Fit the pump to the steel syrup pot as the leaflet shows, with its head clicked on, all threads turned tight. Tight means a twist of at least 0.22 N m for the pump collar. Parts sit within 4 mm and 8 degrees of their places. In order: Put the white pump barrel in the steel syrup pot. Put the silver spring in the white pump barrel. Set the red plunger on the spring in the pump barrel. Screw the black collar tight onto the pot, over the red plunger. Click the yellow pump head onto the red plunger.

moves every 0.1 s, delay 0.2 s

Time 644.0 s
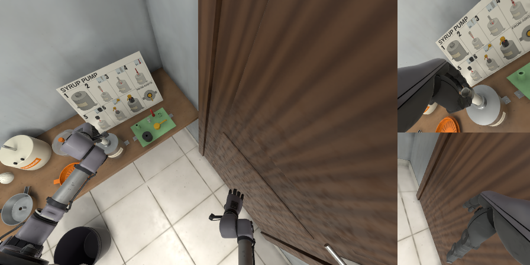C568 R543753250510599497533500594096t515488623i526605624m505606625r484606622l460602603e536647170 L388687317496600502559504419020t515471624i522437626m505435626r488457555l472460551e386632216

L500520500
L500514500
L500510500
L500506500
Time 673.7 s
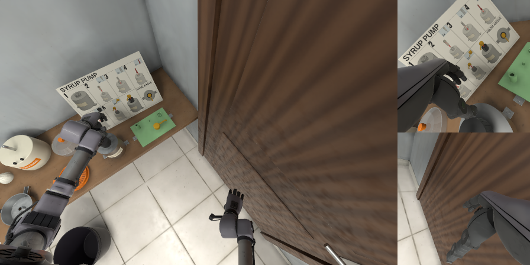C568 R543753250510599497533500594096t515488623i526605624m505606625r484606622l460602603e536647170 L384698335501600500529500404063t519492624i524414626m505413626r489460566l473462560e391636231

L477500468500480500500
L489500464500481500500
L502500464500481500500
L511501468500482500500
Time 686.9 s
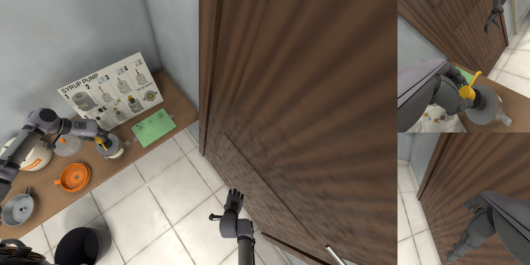C568 R542753251509600497533499594096t515488623i526605624m505606625r484606622l460602603e536647170 L389688316500600501402500481026t515476624i522435626m505435625r488457556l472459551e370611239

L500501500
L500501500
L500501500
hold
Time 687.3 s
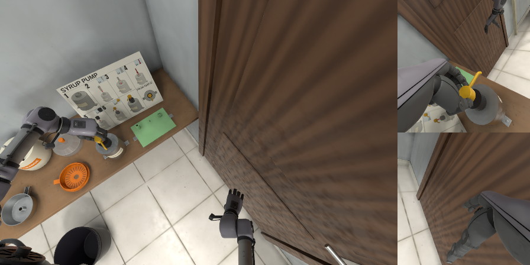C568 R543753250510599497533500594096t515488623i526605624m505606625r484606622l460602603e536647170 L389687316500600500402500481026t515476624i522435626m505435625r488457556l472459551e369611240

hold
L500503499t504458482i498524491m500520491
L500505498t501484497i499508498m500507498
Lt501500500i500499500m500500501
Lt501500500m500499500
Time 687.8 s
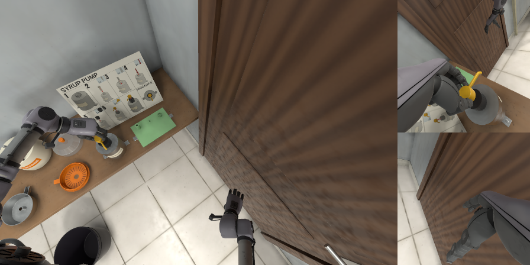C568 R543753250510600497533500594096t515488623i526605624m505606625r484606622l460602603e536647170 L389687317500600500402500481027t515476624i522434626m505435625r488457556l472459551e370611240

Lt500500499i500499500
Li500499500m500499500
Lt500501500i500497500m500498500
L500499500t500504500i501494500m500493500r500501503l500501502
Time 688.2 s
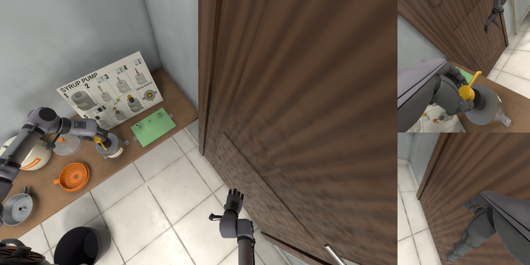C568 R543753250510599497533500594096t515488623i526605624m505606625r484606622l460602603e536647170 L389688316500600500402500481032t515479624i522433626m505433625r488457556l472459551e370611240

L500492500t500506500i501492500m500489499r500502506l501502505
L500484501t500507500i501491500m500489500r500503507l501502506
L501479500499501500500t500507500i501491500m500490500r500501505l500502505
L504477497498502499500t500508500i501490499m500491500r500500504l500501503
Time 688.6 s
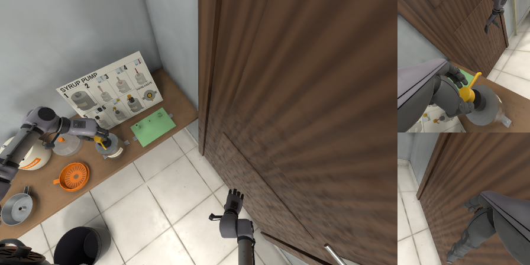C568 R543753250510599497533500594096t515488623i526605624m505606625r484606622l460602603e535647170 L389686316500600500402500481044t515484624i523425626m505424625r488459560l473461554e369611240

L510475492496506497500t500509500i501490499m500490500l500500502
L513474488494508497500t500510500i501489500m500489500
L514475487493509497500t500509500i501492500m500492500l500500501
L513478487494508497500m500496500
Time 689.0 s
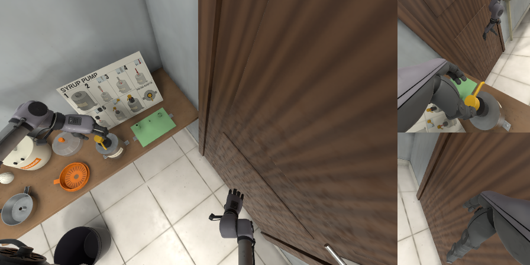C568 R543753250510600497533500594096t515488623i526605624m505606625r484606622l460602603e536647170 L392676314502600496401501486067t515494624i524413625m505411625r489460565l473462559e365602240

L511482488495507497500i500498500
L507487491496505498500
L504494495497503499500
hold
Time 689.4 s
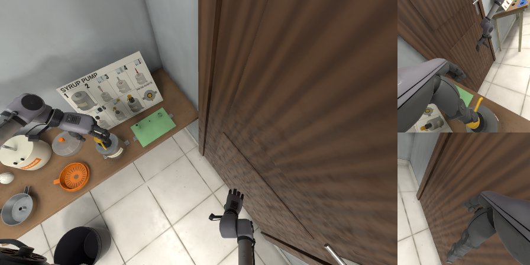C568 R543753250510600497533500594096t515488623i526605624m505606625r484606622l460602603e536647170 L397668309504599488400504497081t515501624i525406625m505405625r489460566l473462559e362594242

hold
L499500500
hold
hold
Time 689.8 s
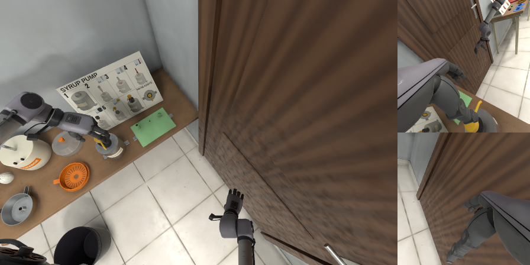C568 R543753250510599497533500594096t515488623i526605624m505606625r484606622l460602603e536647170 L397667308505599486400505499081t515501624i525406625m505405625r489460566l473462559e362594242

hold
hold
hold
hold
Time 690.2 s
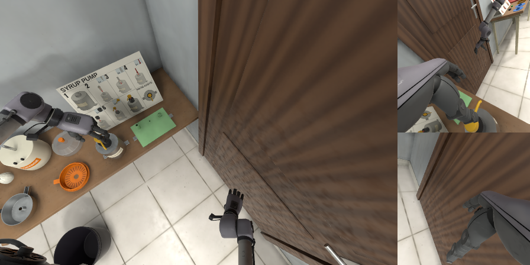C568 R543753250510599497533500594096t515488623i526605624m505606625r484606622l460602603e536647170 L397667308505599486400505499081t515501624i525406625m505405625r489460566l473462559e362594242

hold
hold
hold
hold
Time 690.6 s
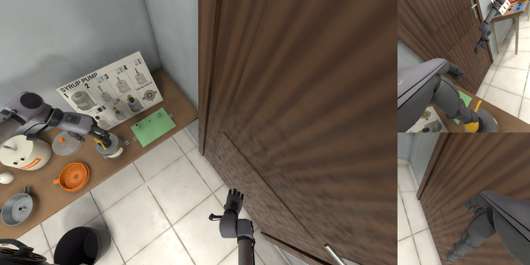C568 R543753250510599497533500594096t515488623i526605624m505606625r484606622l460602603e536647170 L397667308505599486400505499081t515501624i525406625m505405625r489460566l473462559e362594242

done
